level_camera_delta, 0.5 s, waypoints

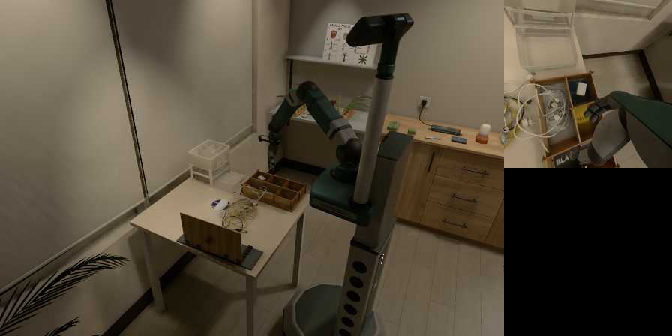R 112 974 1665, 3 80 -61, -4 61 79, 59, tips 15 10 124, 24 84 126, 6 84 125. Base. Camera 1151, 0 51 86, 100 0 0

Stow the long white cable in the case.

R470522455487616471505t500497500i500502500m500502500 B500500500
